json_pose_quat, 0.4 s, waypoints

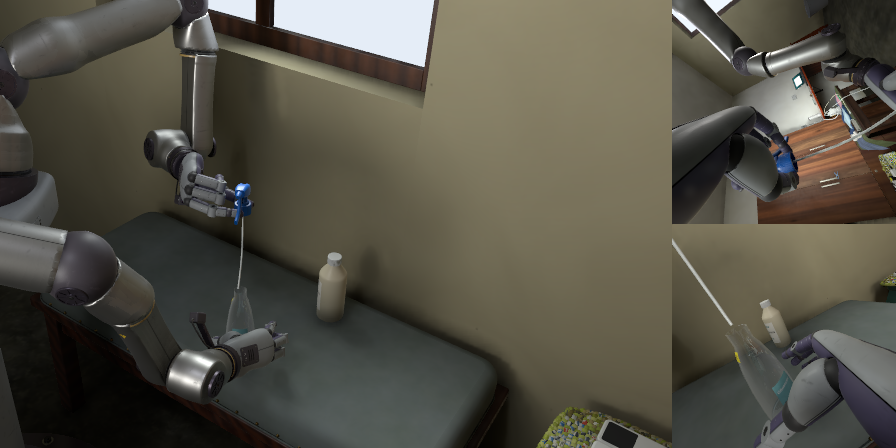R 440 268 71, -48 68 -55, 82 58 0, 106, tips 16 -13 136, 28 115 137, 6 116 138, -18 116 134. L 423 299 347, 99 -5 -11, 2 97 -24, 3, tips 17 -31 137, 24 -70 138, 6 -32 79, -11 -28 70. Camera 832 -688 989, -19 82 -53, 96 27 7
{"right": {"position": [0.440, 0.268, 0.071], "rotation": [0.423, -0.404, -0.781, -0.219], "gripper": 0.106, "thumb": [0.016, -0.013, 0.136], "index": [0.028, 0.115, 0.137], "middle": [0.006, 0.116, 0.138], "ring": [-0.018, 0.116, 0.134]}, "left": {"position": [0.423, 0.299, 0.347], "rotation": [0.660, -0.072, 0.742, -0.095], "gripper": 0.003, "thumb": [0.017, -0.031, 0.137], "index": [0.024, -0.070, 0.138], "middle": [0.006, -0.032, 0.079], "ring": [-0.011, -0.028, 0.070]}}

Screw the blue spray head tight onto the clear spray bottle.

{"right": {"position": [0.414, 0.305, 0.054], "rotation": [0.421, -0.404, -0.782, -0.220], "gripper": 0.105, "index": [0.029, 0.114, 0.137]}, "left": {"position": [0.423, 0.292, 0.312], "gripper": 0.000, "thumb": [0.021, -0.049, 0.132], "index": [0.023, -0.053, 0.131], "middle": [0.005, -0.032, 0.079]}}
